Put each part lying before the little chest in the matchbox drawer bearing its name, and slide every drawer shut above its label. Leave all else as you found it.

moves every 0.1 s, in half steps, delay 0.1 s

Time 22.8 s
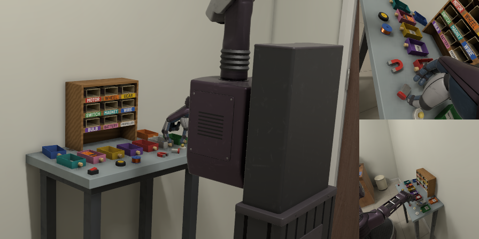C512 R502607659500600500400500506027t513519604i520559605m506559605r492535554l482533549e587556639

hold
Rr500499501
Rt500493500i500507500m500507500
R498500499
R498504496500504500500t500495500i500505500
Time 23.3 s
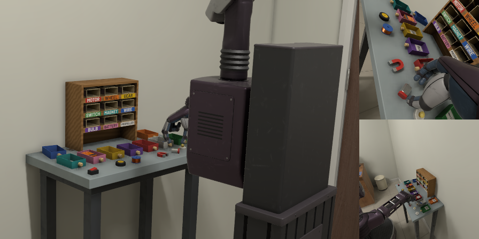C512 R502608659500600500400500506039t513514604i520565605m506565605r492534556l482533550e587556639

R498512492500514500500
R500522488500516500500
R501534491500512500500
R499532494500506500500
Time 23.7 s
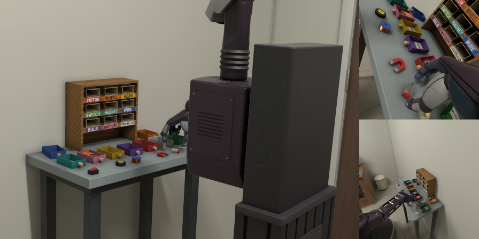C512 R502612658500600500401500514040t513513604i520566605m506566605r492533556l482533550e588557639

R499518497
R499504497
hold
hold
R498500499t500505500i500495500m500495500
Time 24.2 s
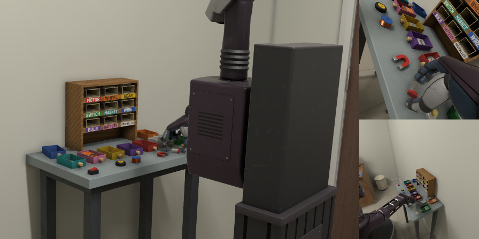C512 R502614658500600500401500515040t513513604i520565605m506566605r492533556l482533550e588557639

hold
Rt500505500i500495500m500495500
Rt500504500i500495500m500495500
Rt500504500i500495500m500496500
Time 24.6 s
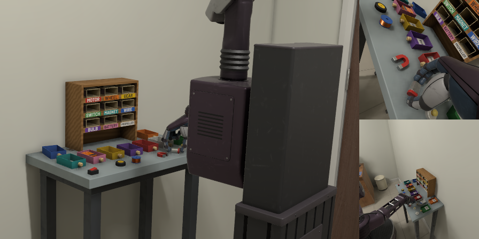C512 R502614658500600500401500515027t513519604i520558605m506559605r492533556l482533550e587557639

Rt500504500i500495500m500495500
Rt500504500i500495500m500495500
Rt500499500i499500500m500495500
Rt500504499i500499499m500499499
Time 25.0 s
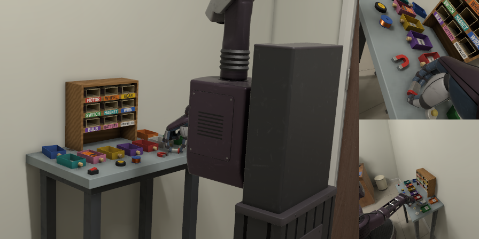C512 R501614658500600500401500515023t513520605i520555606m506555606r492533556l482533550e587557639

R499496497t501510498i499497499m499498499r500500498l500500499
R499476497t501515496i499494498m499497498l500500498
R496456500500502500500m499495498r500500497
R482452503502514504500i499492498m500494498l501500498
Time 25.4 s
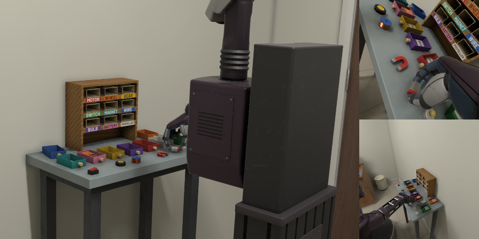C512 R501610658500600500401500516021t513523604i519556605m505556605r492533553l482533548e588557639

R467462507504526505500r500500498l501500498
R456480513505536508500r500500498e472478511
R454494513505538508500r500500498l500500498e464482515
R452500512505538508500e459486516
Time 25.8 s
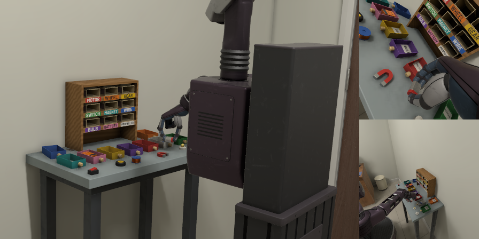C512 R493605661495600503408494539020t513522604i519555605m505555605r492533551l483533546e583553641

R453502511505538508500i500493498r500500498l500500498e452488517
R452502512506540509500
R452500512506540509500
R452500512506538509500r499501499l500501499
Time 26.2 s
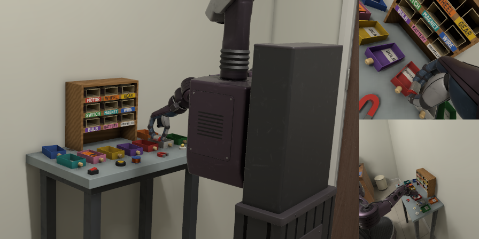C512 R483606664492599509422488562020t513522604i520555605m505555605r492533549l482533544e573551644

R455500512505538510500
R461500509504532509500
R471500505503524507500
R483500504502514504500r500501499l500501499
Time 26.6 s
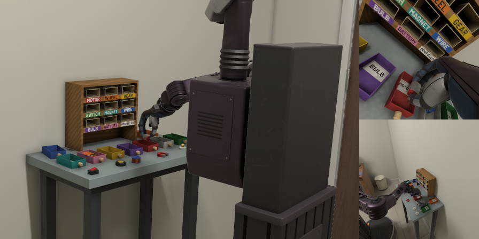C512 R476606666489599513436483575020t513522604i520555605m505555605r491534548l482534544e563551646

R493500500502506501500
hold
hold
hold
R502514497
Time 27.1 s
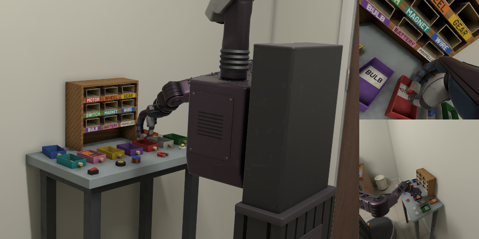C512 R476606666489598513437483576020t513522604i520555605m505555605r492535547l482535543e561551646

R502528497
R501536498
R500530500
R501520498e497502501
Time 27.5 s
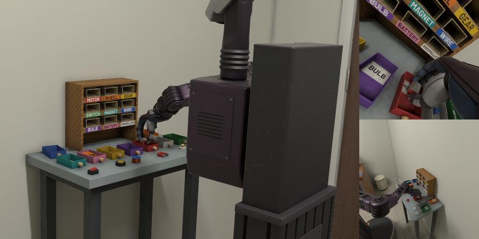C512 R476612666489598513437483576020t513522604i520555605m505555605r492535547l482535543e561553647

hold
hold
hold
Rt501509498i499495499m500496498r500501500
R499500497t500503500i500498500m500498500
